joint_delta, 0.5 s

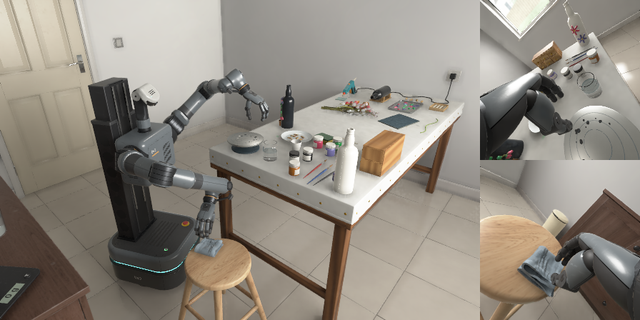R joints 92 50 -106 102 -104 105 -21, 456 -218 514, 1 -22 -97, 1 -97 22, 27, tips 17 27 122, 26 69 124, 6 71 124, -15 71 121. L joints 124 85 -87 110 97 -77 48, 569 208 935, 6 1 -100, -100 7 -6, 52, tips 17 -13 124, 27 -81 125, 6 -81 124, -16 -82 121. Torso joints 272. Camera 974 -1263 1458, -29 85 -45, 95 31 -2

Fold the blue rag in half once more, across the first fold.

R486439461447513471533505t500496501i500502500m500500501r499501500 L500500500500501500500501t500500500i500499501m500500501r500500500
